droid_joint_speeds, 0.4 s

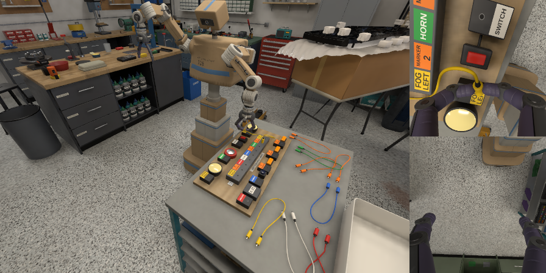R joints 147 10 -145 67 -85 63 31, 430 -291 1222, 2 0 -100, 0 100 0, 126, tips 0 -74 146, 0 74 147. L joints 106 3 123 90 57 16 -75, 373 485 900, -2 -1 -100, 31 -95 0, 8, tips 0 14 130, 0 -11 129. Torso joints 527. Base. Camera 1256 840 1551, -64 -48 -60, -60 80 0

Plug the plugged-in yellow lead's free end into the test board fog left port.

[0.00, -0.01, -0.01, -0.01, 0.00, 0.01, 0.00, 0.00, 0.000, 0.000, 0.000, 0.000, 0.000, 0.000, 0.05, -0.01, -0.03, 0.01, 0.03, 0.04, 0.00, 1.00, 0.000, -0.015, -0.011, 0.000, 0.017, -0.014, 0.000, 0.000, 0.000, 0.000]
